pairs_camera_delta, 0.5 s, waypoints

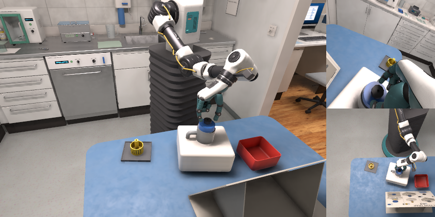R 165 34 726, 1 95 32, -99 5 -12, 25, tips 15 19 124, 15 74 126, 6 44 74, -10 40 66, -21 39 60. Base. Camera 623, 2 -84 -55

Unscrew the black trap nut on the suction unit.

position x=+0 y=+3 z=+3 rotation rx=+0.0 ry=+0.1 rz=+0.0 grip=-11 thumb thumb_x=+0 thumb_y=+12 thumb_z=+0 index index_x=+0 index_y=-12 index_z=+0 middle middle_x=+0 middle_y=+0 middle_z=+0 ring ring_x=+0 ring_y=+0 ring_z=+0 little little_x=+0 little_y=+0 little_z=+0 | base forward=+0 left=+0 turn_left=+0.0
